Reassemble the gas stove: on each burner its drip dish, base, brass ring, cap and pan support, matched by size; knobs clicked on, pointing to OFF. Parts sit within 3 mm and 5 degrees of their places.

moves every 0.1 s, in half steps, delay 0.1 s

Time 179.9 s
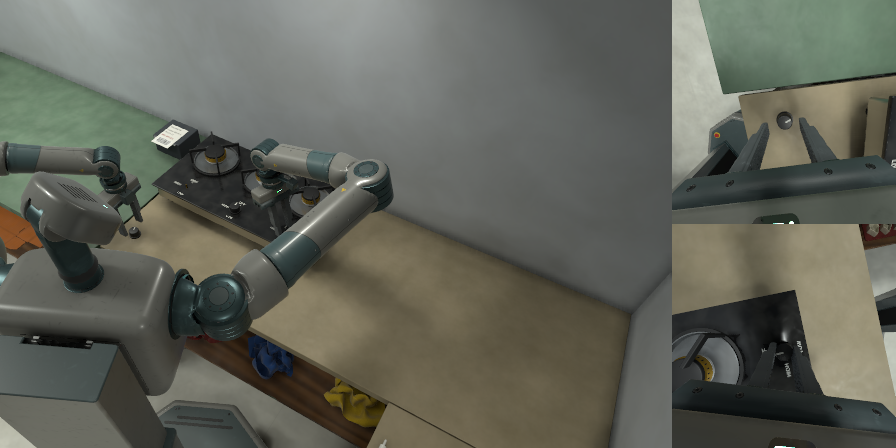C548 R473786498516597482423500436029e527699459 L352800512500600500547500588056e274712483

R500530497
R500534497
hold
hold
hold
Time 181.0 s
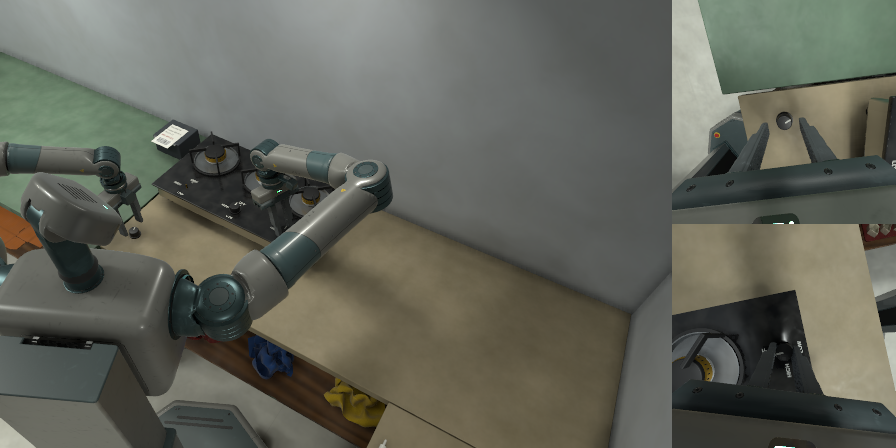C548 R473787498516597481423501436029e527699459 L352801512500600500547500588056e275712483

hold
hold
R497494497500500500517 L499510498501498502500
L499522498501496502500e511508507
L500534500e511516507
L500538500500498500488e511516507
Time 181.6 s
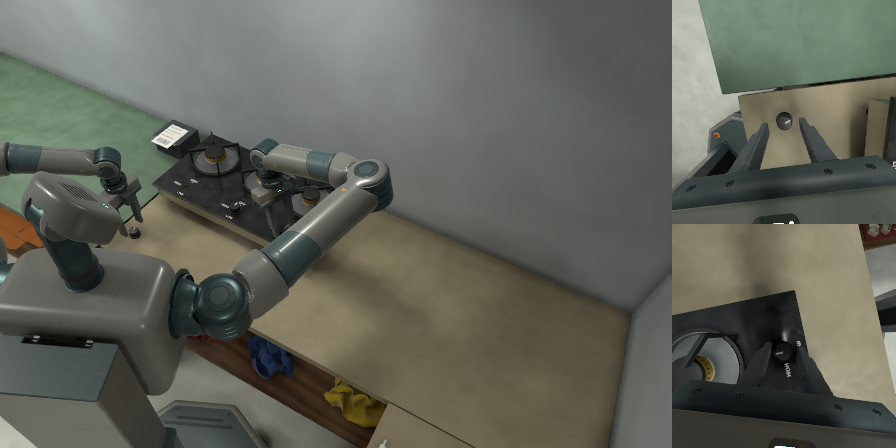C548 R473786497516597482423501436046e527699459 L352802512500600500546500589056e275712483

Re497496503 L500532500e508518504
L499524498
hold
hold
L500500497
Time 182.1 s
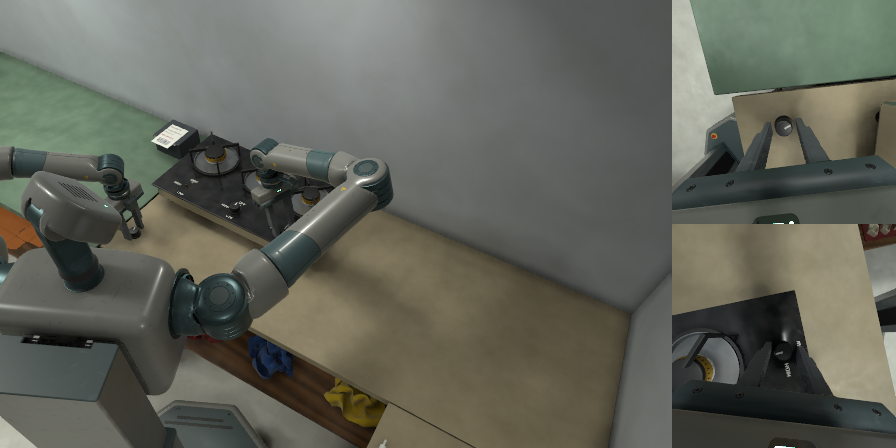C548 R473786497516597481423501437046e527698459 L352808512500600500545500589044e276715484

L500500497500500500460
L500500497500500500460
L499500498500500500470
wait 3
R500482497 L504482502
R499462496501500502500 L509462508500504500500
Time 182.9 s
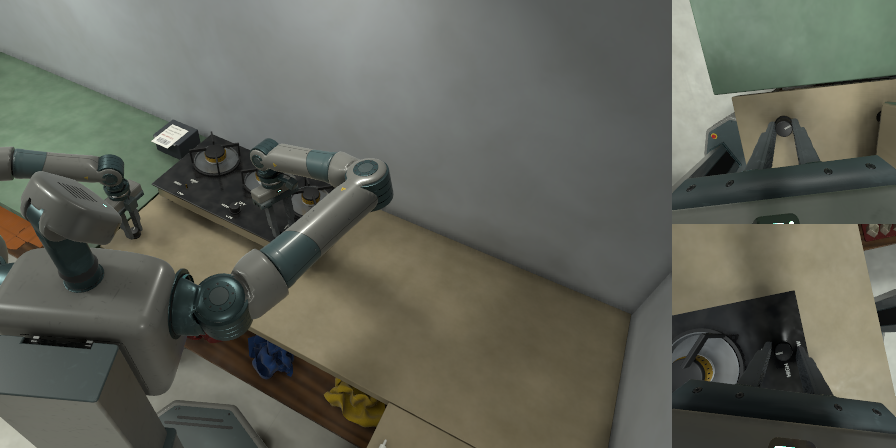C548 R473786497516597481423501437046e527698459 L352808512500600500545500589029e276715484

R500432490507500505500 L525432521500508500500
R499410480510500510500 L542412532500514500500
R500394466517500514500 L561402548500520500500
R500392456521500519500 L574402558500526500500
R501400457520500517500e553466423 L582412567500528500500
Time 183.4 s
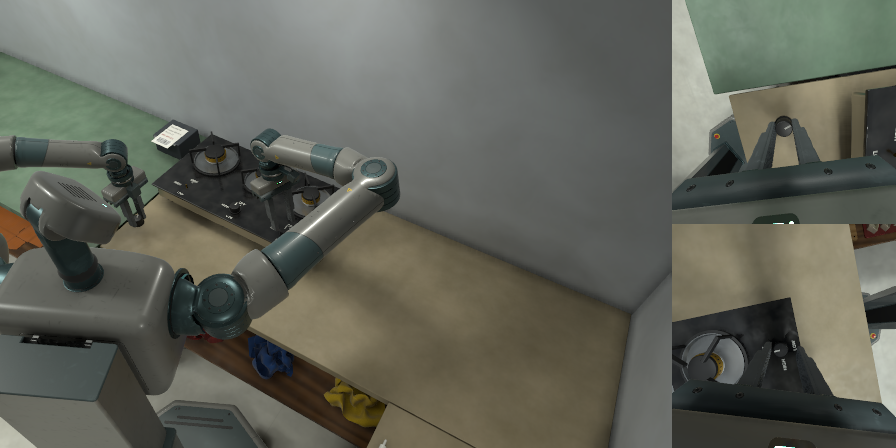C548 R473771494511599488423501436046e534691449 L359794518500600500552500585029e284707488

R501414463517500514500e540468433 L590424574502530499500
R500434474512500511500e526476453 L595440580502532499500
R498452481509500508500e517488468 L596454584502534499500
R497470487 L592472580503532500500
R498482491503500503500 L583484572503530500500
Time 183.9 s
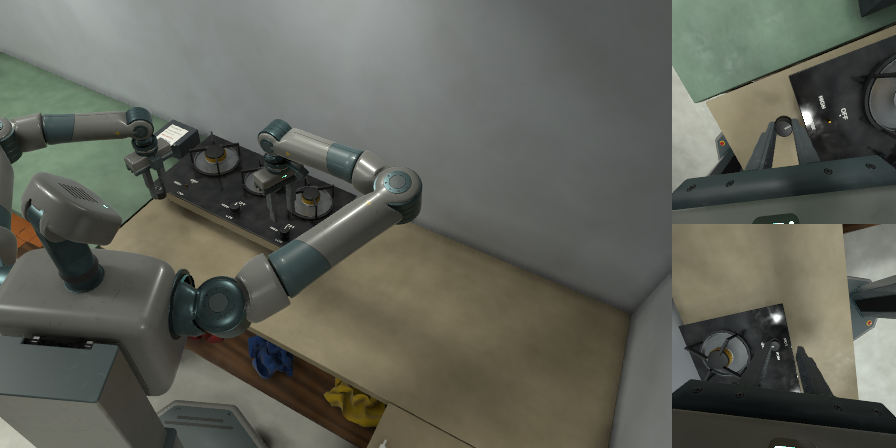C548 R473756488501600499423501436046e541687438 L378780534500600499570501571029e305702496

R496492493501500502500 L565496553503524500500
L545502538502518499500
R496498495 L528506524
L514504514502506499500
L506502508
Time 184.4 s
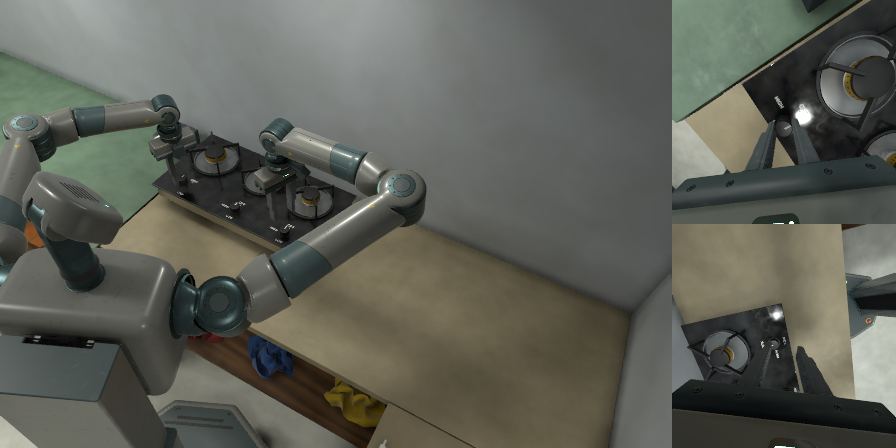C548 R473755487500600500423500436046e541687437 L389780544500600499579501561029e317704499

hold
hold
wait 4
R496498498 L496498498
hold
hold
